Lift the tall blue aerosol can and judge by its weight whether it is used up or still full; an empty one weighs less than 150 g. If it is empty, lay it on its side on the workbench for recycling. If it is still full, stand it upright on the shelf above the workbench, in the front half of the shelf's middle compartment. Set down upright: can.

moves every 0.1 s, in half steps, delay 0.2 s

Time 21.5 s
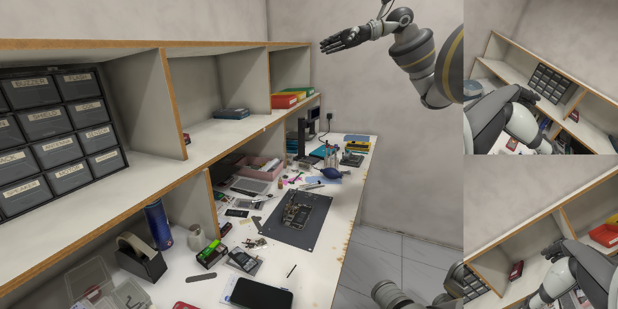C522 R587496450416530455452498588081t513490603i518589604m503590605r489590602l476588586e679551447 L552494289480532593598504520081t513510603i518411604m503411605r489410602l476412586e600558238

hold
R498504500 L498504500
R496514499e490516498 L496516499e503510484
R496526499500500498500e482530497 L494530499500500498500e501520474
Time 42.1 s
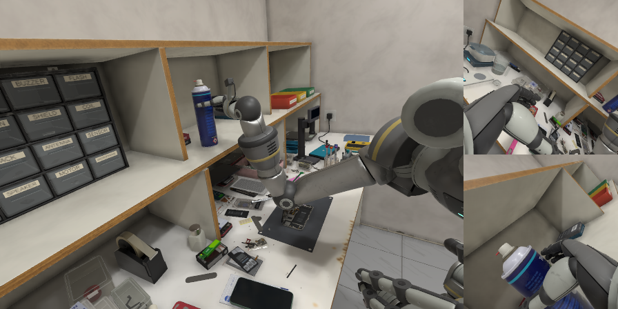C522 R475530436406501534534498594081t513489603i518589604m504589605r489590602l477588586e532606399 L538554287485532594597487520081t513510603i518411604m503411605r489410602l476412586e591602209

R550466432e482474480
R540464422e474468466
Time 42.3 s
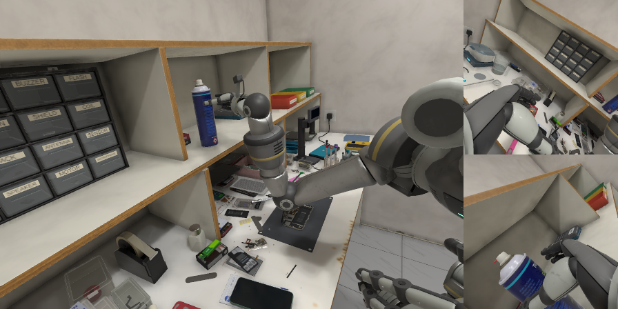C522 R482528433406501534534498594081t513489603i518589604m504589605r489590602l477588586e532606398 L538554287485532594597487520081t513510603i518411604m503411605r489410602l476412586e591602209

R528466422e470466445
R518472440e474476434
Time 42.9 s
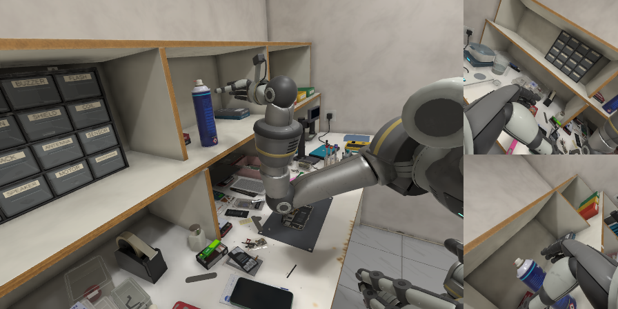C522 R493518413406501534534498594081t513489603i518589604m504589605r489590602l477588586e525598384 L538554287485532594597487520081t513510603i518411604m503411605r489410602l476412586e591602209

hold
hold
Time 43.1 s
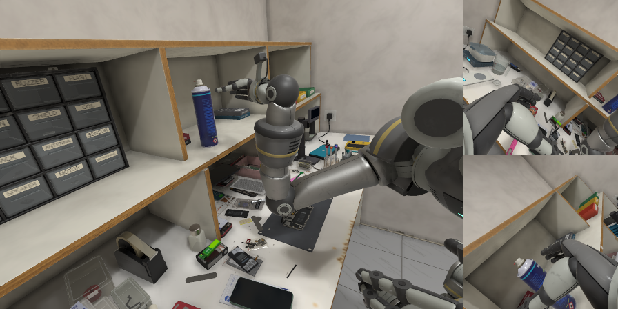C522 R493518412406501534534498594081t513489603i518589604m504589605r489590602l477588586e525598382 L538554287485532594597487520081t513510603i518411604m503411605r489410602l476412586e591602209

hold
hold
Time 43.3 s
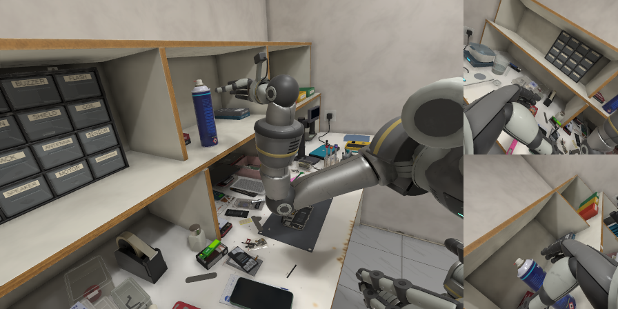C522 R493518412406501534534498594081t513489603i518589604m504589605r489590602l477588586e525598383 L539554287485532594597487520081t513510603i518411604m503411605r489410602l476412586e591602209

hold
hold
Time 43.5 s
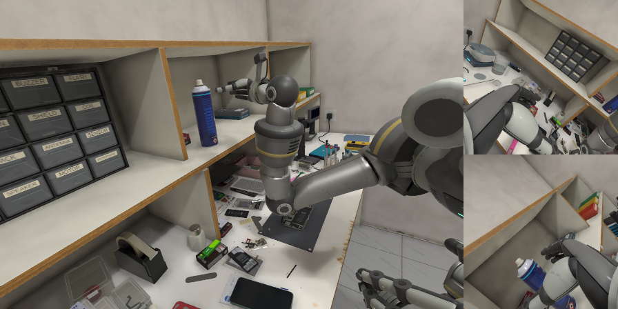C522 R493518412406501534534498594081t513489603i518589604m504589605r489590602l477588586e525598383 L538554287485532594597487520081t513510603i518411604m503411605r489410602l476412586e591602209

hold
hold
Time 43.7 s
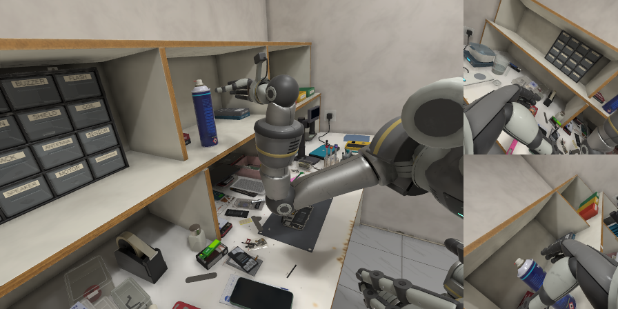C522 R493518412406501534534498594081t513489603i518589604m504589605r489590602l477588586e525598383 L538554287485532594597487520081t513510603i518411604m503411605r489410602l476412586e591602209

done
